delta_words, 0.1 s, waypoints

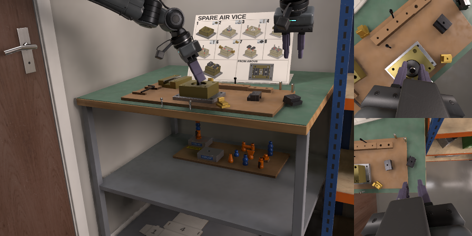R 311 159 975, 14 92 36, 92 0 -38, 26. L 60 254 1174, 40 92 6, 15 0 -99, 32. Base. Camera 341, -2 32 95, 100 6 0

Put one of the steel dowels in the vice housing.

R right 20 down 20 away 50 ccw 1 L left 20 up 40 away 10 tipaway 1 B500500499
